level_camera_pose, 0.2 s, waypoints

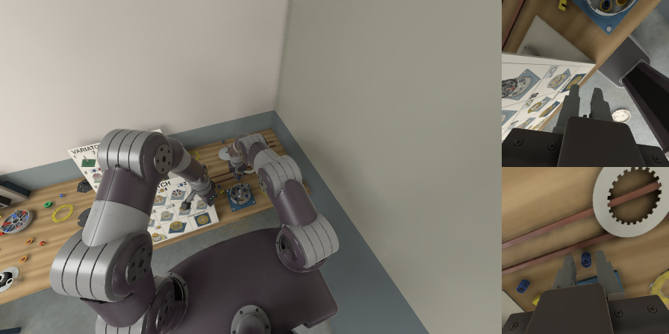R -70 869 545, 0 100 0, 99 0 17, 30. L -179 709 314, 0 100 0, 75 0 -66, 19. Base. Camera 1755, 0 82 57, 100 0 0
R483717386500600500599500517030 L455677328500600500575500434019 B500500500

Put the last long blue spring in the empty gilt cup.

R483719386500600500598500517030
